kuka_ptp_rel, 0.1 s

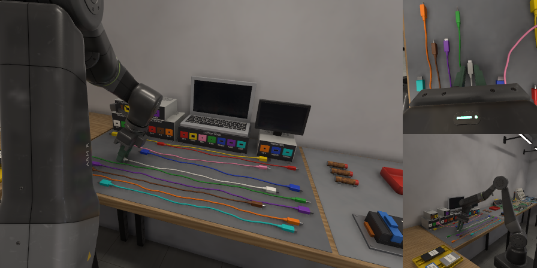R joints -35 29 86 29 60 -85, 437 311 18, -13 42 -90, 96 29 0, 20. Torso joints 312. Base. Camera 27 -227 392, 79 46 -40, 53 -85 6

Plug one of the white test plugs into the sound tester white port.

PTP_REL {A1 0.00, A2 0.07, A3 -0.08, A4 0.03, A5 0.11, A6 -0.01}
GRIP(0.0)
